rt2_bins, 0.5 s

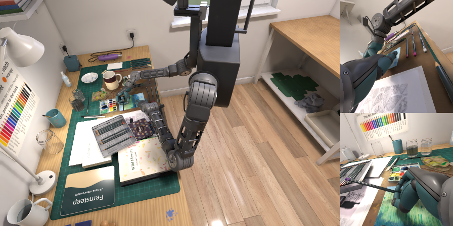R 574 1 760, -24 67 -70, 94 33 -1, 0, tips 17 35 106, 19 51 107, 6 45 63, -10 43 56. L 424 -3 727, 18 -17 -97, -71 66 -25, 21, tips 55 -104 75, 24 -133 108, 5 -146 110, -16 -135 107. Base. Camera 23 804 1678, 18 -64 -75, -98 -22 -5

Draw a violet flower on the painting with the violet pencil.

0 128 125 129 128 128 128 255 129 131 125 127 128 130 128 128 128 128 128 128 128 128 128 128 128 128 239 128 128 128 128 128 128 128 128 128 128 128 128 128 128 128
